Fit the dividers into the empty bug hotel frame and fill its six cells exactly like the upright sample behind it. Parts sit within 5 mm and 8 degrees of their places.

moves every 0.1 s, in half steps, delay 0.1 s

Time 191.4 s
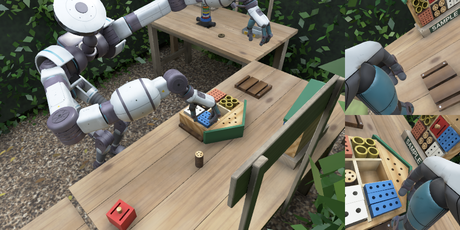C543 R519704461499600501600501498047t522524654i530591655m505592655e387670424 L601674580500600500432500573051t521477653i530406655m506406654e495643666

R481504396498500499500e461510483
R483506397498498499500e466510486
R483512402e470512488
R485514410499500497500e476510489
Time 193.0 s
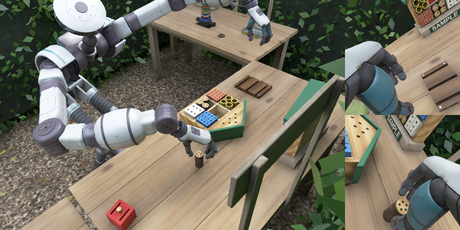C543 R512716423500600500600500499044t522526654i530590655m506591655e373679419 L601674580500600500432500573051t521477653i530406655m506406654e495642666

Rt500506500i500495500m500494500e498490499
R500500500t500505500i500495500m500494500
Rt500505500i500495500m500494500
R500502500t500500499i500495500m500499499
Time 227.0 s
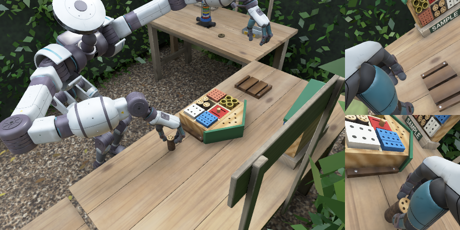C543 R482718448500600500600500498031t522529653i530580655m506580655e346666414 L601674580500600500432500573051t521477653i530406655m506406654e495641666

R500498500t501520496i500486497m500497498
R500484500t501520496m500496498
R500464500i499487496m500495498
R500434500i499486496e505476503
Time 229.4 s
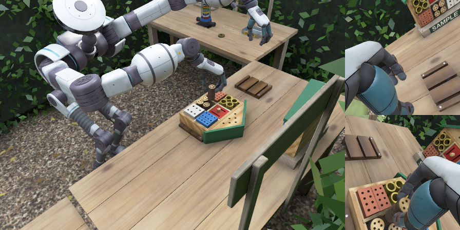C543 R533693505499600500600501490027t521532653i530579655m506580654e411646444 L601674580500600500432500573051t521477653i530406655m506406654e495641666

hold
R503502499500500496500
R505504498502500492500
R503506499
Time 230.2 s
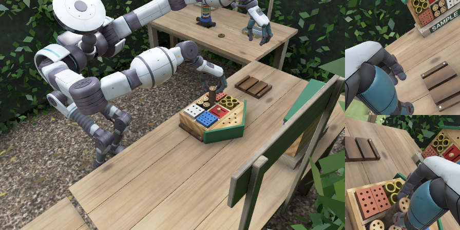C543 R534695504502600501599498490027t521532653i530579655m506580654e410648442 L601674580500600500432500573051t521477653i530406655m506406654e495641666

R500520500
R498514499
R496506498
R495502497t504524493
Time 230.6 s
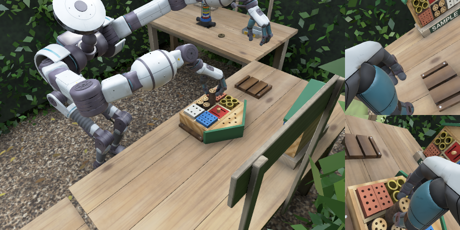C543 R534698504502600501599498490027t521532653i530579655m506580654e410650442 L601674580500600500432500573051t521477653i530406655m506406654e495642666

R493500496
R493500496
R495500497
R496500498
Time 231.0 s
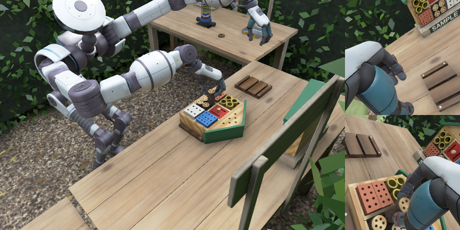C543 R532699503503600501599498490027t522532653i530579655m506579654e409651441 L601674580500600500432500573051t521477653i530406655m506406654e495641666

hold
hold
hold
R500504500
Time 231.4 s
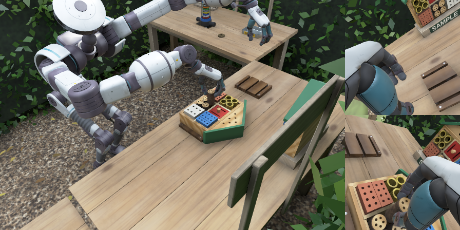C543 R532699503502600501599498490027t522532653i530579655m506579654e409651441 L601674580500600500432500573051t521477653i530406655m506406654e495641666

R501508503
R499514502e498498499
R500516500
R501518498
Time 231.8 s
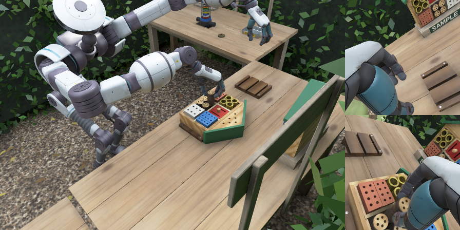C543 R532701504502600501599498490027t522532653i530579655m506579654e409651441 L601674580500600500432500573051t521477653i530406655m506406654e495642666

R500520500
R500518500
R499514497
hold
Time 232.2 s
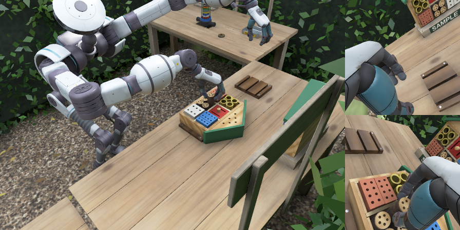C543 R532704503502600501599498490027t522532653i530579655m506579654e409653440 L601674580500600500432500573051t521477653i530406655m506406654e495642666

R498504499
R498502499
hold
hold
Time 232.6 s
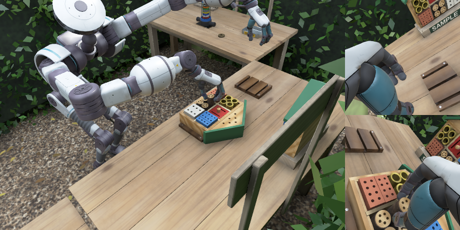C543 R532705503503600501599498490027t522532653i530579655m506579654e409653440 L601674580500600500432500573051t521477653i530406655m506406654e495642666

hold
R501504503
R501508503
R501510503
R500510500
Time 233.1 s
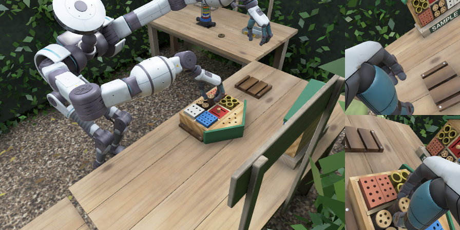C543 R532706503502600501599498490027t522532653i530579655m506579654e409654440 L601674580500600500432500573051t521477653i530406655m506406654e495642666

R498508499
R497504496
hold
hold
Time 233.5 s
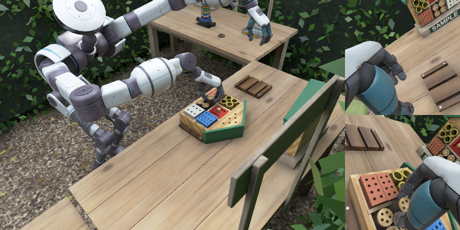C543 R532708503502600501599498490027t522532653i530579655m506579654e409655440 L601674580500600500432500573051t521477653i530406655m506406654e495642666

R501500503
R503500504
hold
hold
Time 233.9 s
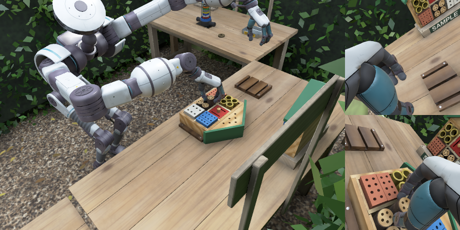C543 R532708503502600501599498490027t522532653i530579655m506579654e409655440 L601674580500600500432500573051t521477653i530406655m506406654e495642666

hold
Rt501512498i500491498m500497499
Rt501500500i500499500m500499500
R500498500t500499500i500501500m500501500
hold
Rt500500499i500501500m500501500
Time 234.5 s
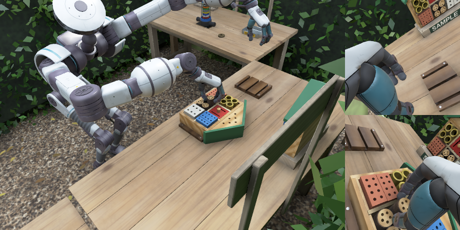C543 R532708503502600501599498490030t522530653i530580655m506580654e409655440 L601674580500600500432500573051t521477653i530406655m506406654e495642666

Ri500501500m500501500
Rt500496500i500505500m500506500
Rt500494500i500510499m500509500
Rt500496500i500507499m500506500
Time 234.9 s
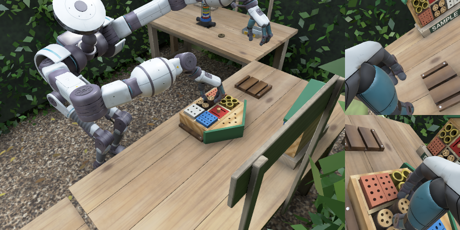C543 R532708503502600501599498490034t522529653i530582655m506583654e409655440 L601674580500600500432500573051t521477653i530406655m506406654e495642666

Rt500499500
Rt500502500
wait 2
R500498500
hold
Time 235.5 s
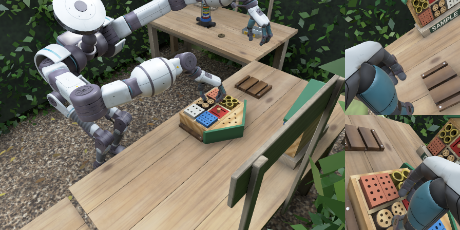C543 R532708503502600501599498490042t522527653i530589654m506589654e409655440 L601674580500600500432500573051t521477653i530406655m506406654e495642666

hold
hold
R500484500
R500466500t499498500i500502500m500503500e496476503
R490444497t499494500i500506500m500506500
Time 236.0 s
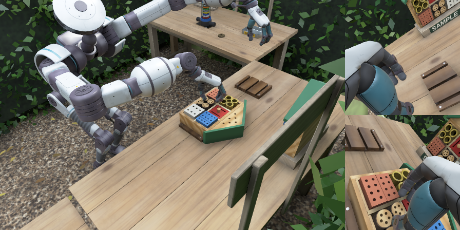C543 R532705503502600501599498490042t522527653i530589654m506589654e409653440 L601674580500600500432500573051t521477653i530406655m506406654e495642666

R477432492500504500500t500491500i500509500m500509500
R452428483502510501500t500489500i500510500m500510500
R428436474501516503500t500489500i500511500m500511500e445458472
R415440467499518502500t500489500i500511500m500511500e437456470
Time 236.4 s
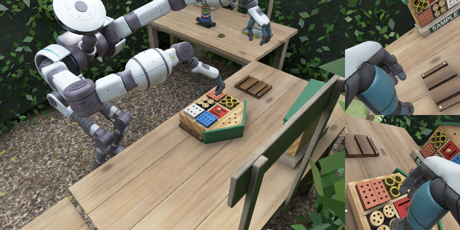C543 R527693502502600501599498487060t521518653i530598654m506598654e404648438 L601674580500600500432500573051t521477653i530406655m506406654e495642666

R411442467498518504500t500489500i500511500m500511500e436460472
R411446467500518504500t500489500i500510500m500511500e436466474
R414444469501518503500t500490500i500509500m500509500
R418446471501518503500
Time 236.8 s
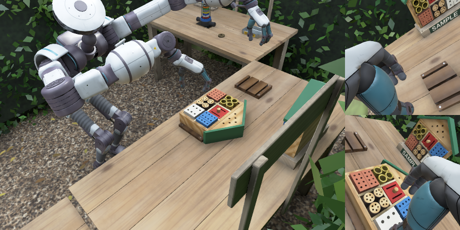C543 R508681495502600500596498474088t521504653i530613655m506613655e390639432 L601674580500600500432500573051t521477653i530406655m506406654e495642666

R424450472500516504500
R441462479498510504500
R462476486e470486493
R481492492e481488497
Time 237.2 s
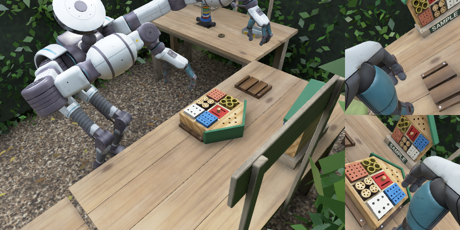C543 R491670490501600500593499463100t521498653i530618655m506618655e376634427 L600674580500600500432500573051t521477653i530406655m506406654e495642666

Re497496501
hold
hold
R500498500
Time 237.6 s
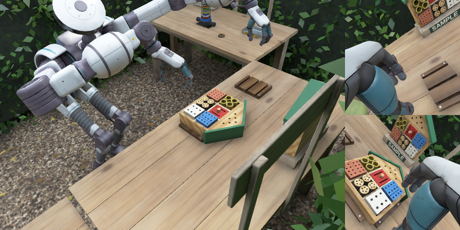C543 R490670489500600500593500463100t521498653i530618655m506618655e376634427 L601674580500600500432500573051t521477653i530406655m506406654e495642666

R500498500
hold
hold
hold
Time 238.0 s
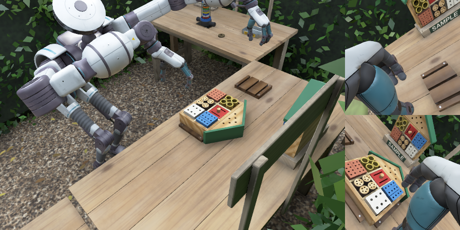C543 R490669489500600500593500463100t521498653i530618655m506618655e376634427 L601674580500600500432500573051t521477653i530406655m506406654e495641666

hold
hold
hold
hold
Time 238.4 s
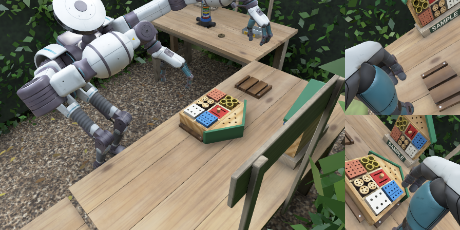C543 R490669489500600500593500463100t521498653i530618655m506618655e376634427 L601674580500600500432500573051t521477653i530406655m506406654e495641666

hold
hold
hold
hold
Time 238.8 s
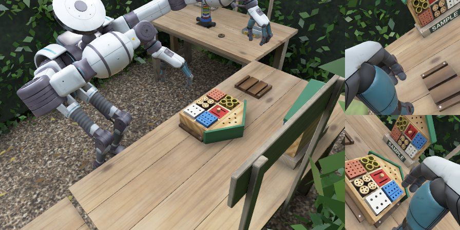C543 R490669489500600500593500463100t521498653i530618655m506618655e376634427 L601674580500600500432500573051t521477653i530406655m506406654e495641666

done
